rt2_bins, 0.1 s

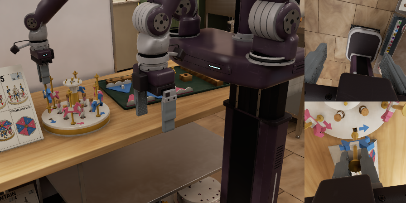R 463 -524 1010, 0 0 -100, 0 100 0, 21. L 439 168 1107, 0 0 -100, 0 -100 0, 94. Base. Camera 864 768 1466, -53 -75 -40, -81 58 -2

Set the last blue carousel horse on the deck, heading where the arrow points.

0 128 128 128 128 128 128 223 128 128 128 128 128 128 0 128 128 128
